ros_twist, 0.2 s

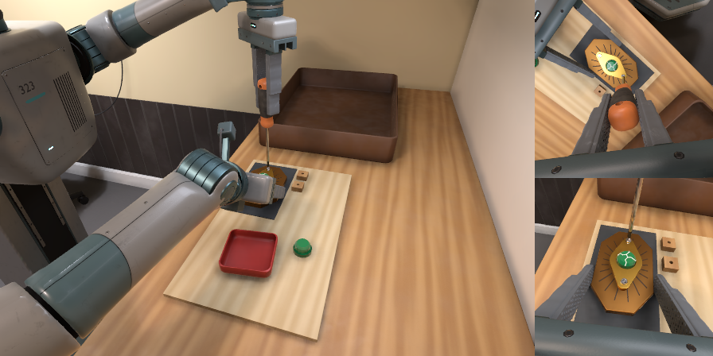R 583 -67 829, 16 76 -63, 98 -20 0, 88. L 598 0 994, 0 0 -100, -62 79 0, 33. Base. Camera 674 -622 1256, -10 81 -58, 99 11 -2

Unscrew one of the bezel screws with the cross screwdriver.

right_twist: {linear: {x: 0.000, y: 0.000, z: 0.000}, angular: {x: 0.00, y: 0.00, z: 0.00}}
right_gripper: {position: 0.078}
left_twist: {linear: {x: 0.005, y: -0.005, z: 0.000}, angular: {x: -0.01, y: 0.00, z: -2.10}}
left_gripper: {position: 0.000}
cmd_vel: {linear: {x: 0.000, y: 0.000}, angular: {z: 0.00}}
